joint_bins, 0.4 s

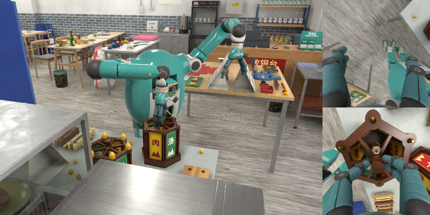R joints 103 62 -78 113 102 -87 117, 417 -147 212, 1 -2 -100, 71 -71 2, 28, tips 0 -23 145, 12 22 146, -12 23 147. L joints 6 136 21 109 -43 86 -60, 340 328 370, 0 0 -100, 0 -100 0, 126, tips 0 75 145, 12 -74 147, -12 -74 147. Torso joints 473. Base. Camera 1453 -594 756, -85 36 -39, 39 92 0

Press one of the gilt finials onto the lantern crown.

129 128 129 128 129 127 128 85 128 128 128 128 126 128 128 126 128 128 128 128 128 128 128 128 255 128 128 128 128 128 128 128 128 128 128 128 128 128
